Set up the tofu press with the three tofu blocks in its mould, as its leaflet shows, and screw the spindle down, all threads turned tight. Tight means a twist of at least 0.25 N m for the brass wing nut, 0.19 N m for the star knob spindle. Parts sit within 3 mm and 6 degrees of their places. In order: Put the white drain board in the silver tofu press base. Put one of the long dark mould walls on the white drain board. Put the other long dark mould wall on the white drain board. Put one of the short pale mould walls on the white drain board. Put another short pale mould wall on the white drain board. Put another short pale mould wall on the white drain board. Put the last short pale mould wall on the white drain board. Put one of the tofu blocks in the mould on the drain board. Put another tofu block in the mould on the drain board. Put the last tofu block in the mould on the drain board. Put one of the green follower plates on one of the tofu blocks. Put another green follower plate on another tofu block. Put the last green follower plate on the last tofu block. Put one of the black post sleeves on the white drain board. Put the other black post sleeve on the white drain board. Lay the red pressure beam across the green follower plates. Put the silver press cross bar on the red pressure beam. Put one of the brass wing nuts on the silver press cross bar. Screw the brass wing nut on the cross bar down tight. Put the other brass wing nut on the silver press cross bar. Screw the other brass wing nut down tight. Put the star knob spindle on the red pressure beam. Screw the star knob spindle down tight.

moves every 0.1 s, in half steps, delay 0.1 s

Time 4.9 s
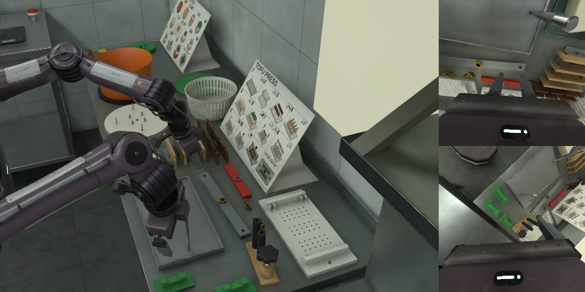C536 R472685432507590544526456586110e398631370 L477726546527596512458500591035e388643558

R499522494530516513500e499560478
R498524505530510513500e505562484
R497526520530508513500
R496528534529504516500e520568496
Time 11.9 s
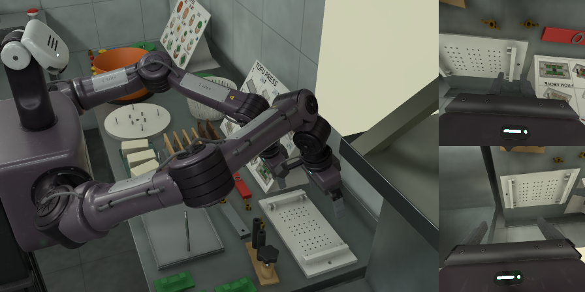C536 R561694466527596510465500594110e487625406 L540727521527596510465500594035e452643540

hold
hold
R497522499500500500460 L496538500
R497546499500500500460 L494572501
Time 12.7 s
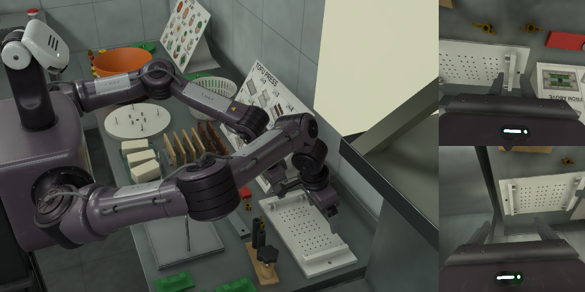C536 R560714466527596510465500594082e491634404 L539737521527596510465500594035e453649541

R494592501499500498460e514538513
R495586503500500500465e512538514
R496572500
R497552499
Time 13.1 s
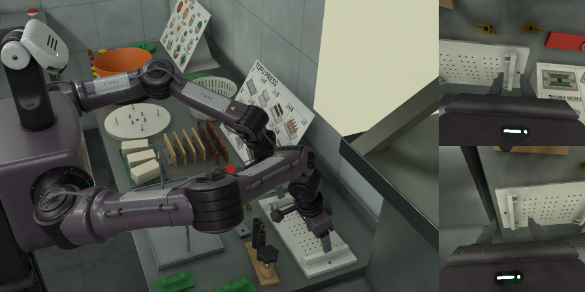C536 R560733466527596510465500594057e493642406 L539737521527596510465500594035e453648541

R497526499
L496498500
hold
hold
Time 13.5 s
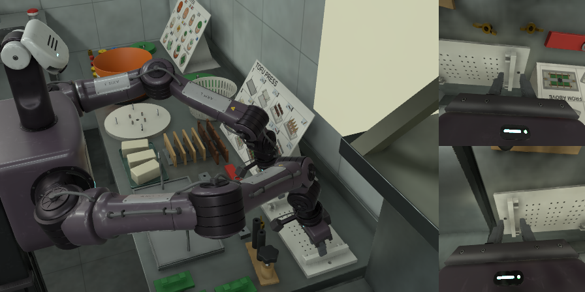C536 R560737466527596510465500594035e494644406 L539737521527596510465500594035e453648541

hold
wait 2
R496506500 L496506500
R496514500 L496514502
R496524500 L496522502
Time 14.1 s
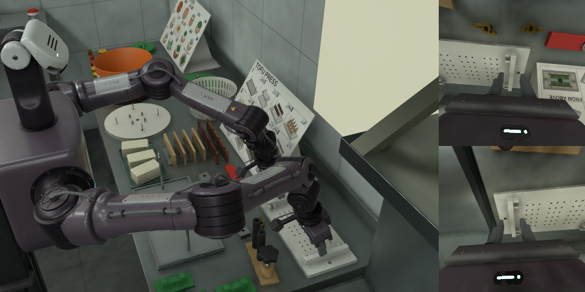C536 R560738466527596510465500594035e494645406 L539738521527596510465500594035e453650540

R496528502 L496528502
R498530501 L496532500
R497530499 L496530500
R496524500 L496524500
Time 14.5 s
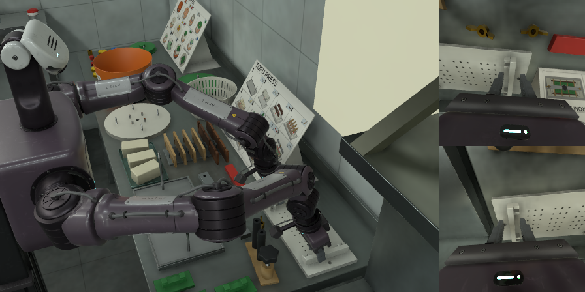C536 R560745465527596510465500594035e495649407 L539744521527596510465500594035e454654540

R496514502 L495516503
R498504501 L496506502
hold
R496498500
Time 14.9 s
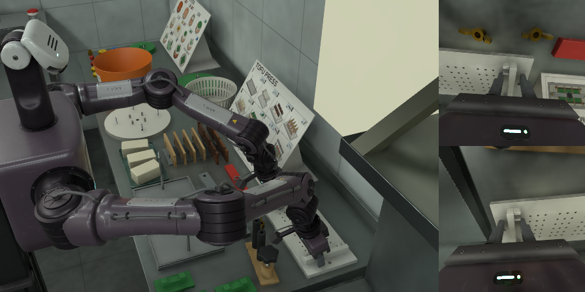C536 R560748466527596510465500594035e495650407 L539748521527596510465500594035e454656539

R496498500499500498465 L494498501500500500465
hold
L496498502
hold
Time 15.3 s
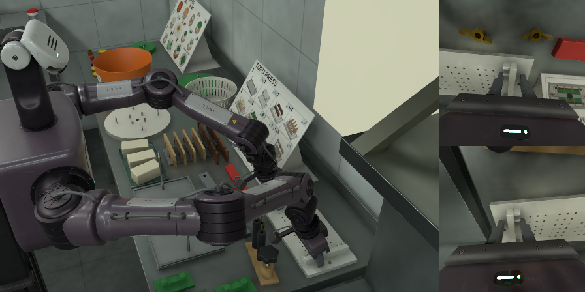C536 R560748466528596510465501594035e495650407 L539748521527596510465500594025e454655539

hold
hold
hold
hold
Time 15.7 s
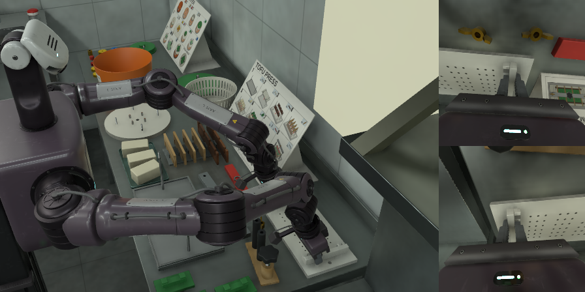C536 R560748465528596510465500594013e495650407 L539748521527596510465500594012e454656539

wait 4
R498498501
hold
hold
R497482499 L496482500
R497462499e497480504 L496462500e500478496
R498438501502500499500e496470502 L496440502
R496424502e495468498 L495426503
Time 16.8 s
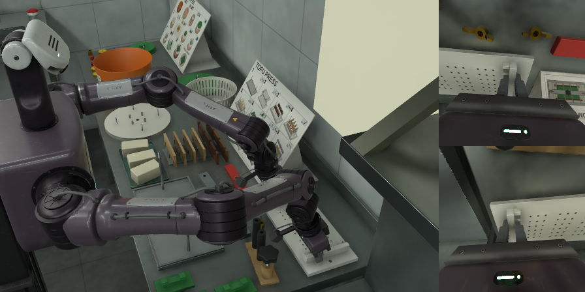C536 R560743465527596510465500594013e494646406 L539743521527596510465500594012e453651540

R496416502e493466499 L495414503
R496410500 L495412503
R497408499 L496412502
R498410501 L495412503
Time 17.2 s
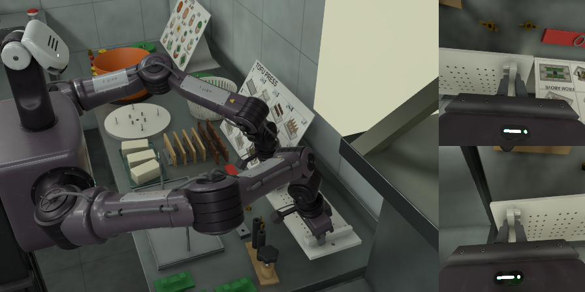C536 R560725465527596510465500594013e492637404 L539725521527596510465500594012e451641541

R496412502 L495412503
R496410500e491464512 L496412502
R497410499e488462516 L496412500
R494412501e489466517 L492414502
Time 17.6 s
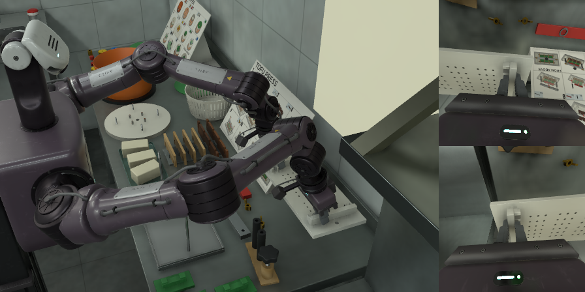C536 R560705465527596510465500594013e489629405 L539705521527596510465500594012e449632538

R486424508e491472516 L484426509e487462489
R473440517e492478515 L474440519e479456507
R455462531e492484511 L454464532e470464541
R439480542e491482509 L436482542e462476568
